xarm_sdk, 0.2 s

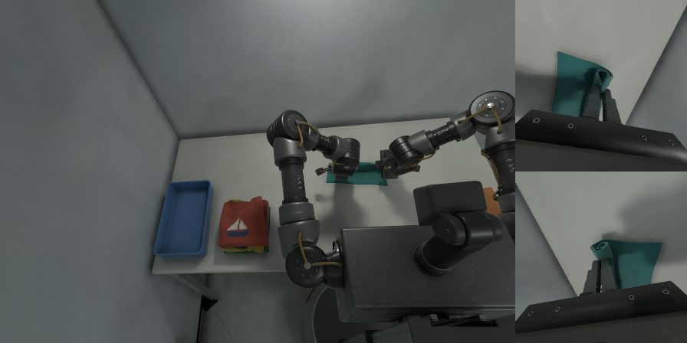R 551 -82 49, 57 4 -82, -82 1 -57, 4. L 558 88 51, 56 -6 -82, 82 -2 57, 7. Base. Camera -127 278 1074, 55 13 -83, 1 -99 -14
right.set_servo_cartesian([551.4, -82.3, 49.3, -145.4, 2.4, -89.4])
right.set_gripper_position(31)
left.set_servo_cartesian([558.4, 88.0, 50.7, 145.4, 2.3, 87.1])
left.set_gripper_position(56)
base.move(0.0, 0.0, 0.0)

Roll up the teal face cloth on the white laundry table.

right.set_servo_cartesian([547.8, -83.2, 45.9, -137.0, 2.3, -88.9])
right.set_gripper_position(7)
left.set_servo_cartesian([554.8, 88.1, 47.3, 137.1, 2.5, 86.9])
left.set_gripper_position(58)
